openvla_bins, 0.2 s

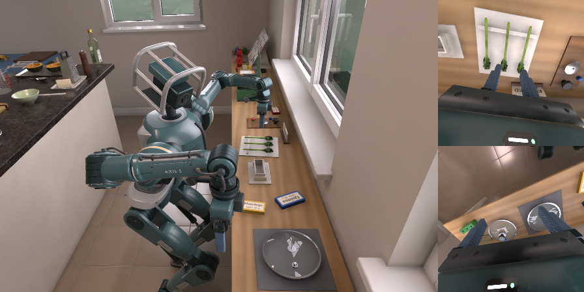R 17 209 751, 4 84 54, 22 -54 82, 110. L 220 -117 1509, 3 84 54, 22 -53 82, 40. Base. Camera 859, -4 -84 -54

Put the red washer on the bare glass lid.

128 128 128 128 128 128 255 126 110 161 128 128 128 93 128 128 128
